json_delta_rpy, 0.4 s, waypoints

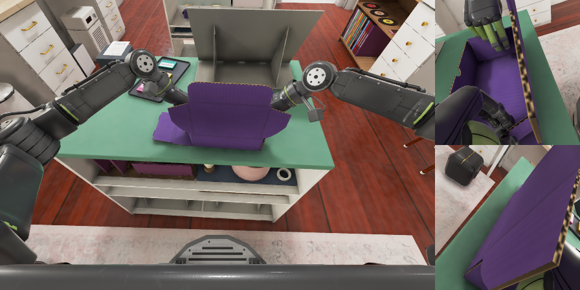R 467 -129 768, 0 1 -100, 8 100 1, 20, tips 15 27 124, 24 62 125, 7 62 124, -10 43 56, -22 41 51. L 478 91 766, -29 3 -96, -23 97 10, 0, tips 15 -40 123, 23 -53 125, 5 -51 124, -10 -43 55, -22 -42 51. Base. Head 0 55. Camera 95 0 1226, 57 0 -82, 0 -100 0

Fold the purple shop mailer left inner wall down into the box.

{"right": {"position": {"x": 0.0, "y": -2.0, "z": 0.0}, "rotation": {"roll": 0.8, "pitch": 0.0, "yaw": -0.1}, "grip": 0.08, "thumb": {"thumb_x": 1.0, "thumb_y": 11.1, "thumb_z": -1.6}, "index": {"index_x": -1.6, "index_y": -4.9, "index_z": -1.1}, "middle": {"middle_x": -1.0, "middle_y": -3.7, "middle_z": -0.8}, "ring": {"ring_x": 0.1, "ring_y": -2.2, "ring_z": 5.9}, "little": {"little_x": 1.3, "little_y": -1.8, "little_z": 4.6}}, "left": {"position": {"x": -0.3, "y": 1.2, "z": -2.7}, "rotation": {"roll": 0.1, "pitch": -0.5, "yaw": -0.1}, "thumb": {"thumb_x": 3.2, "thumb_y": -37.6, "thumb_z": -21.9}, "index": {"index_x": -2.5, "index_y": 13.2, "index_z": -5.9}, "middle": {"middle_x": -1.0, "middle_y": 18.0, "middle_z": -11.0}, "ring": {"ring_x": -0.3, "ring_y": 0.6, "ring_z": 0.7}, "little": {"little_x": 0.7, "little_y": 0.8, "little_z": 0.9}}, "base": {"forward": -0.5, "left": -0.6, "turn_left": 0.0}, "head": {"pan": 0.4, "tilt": -0.1}}
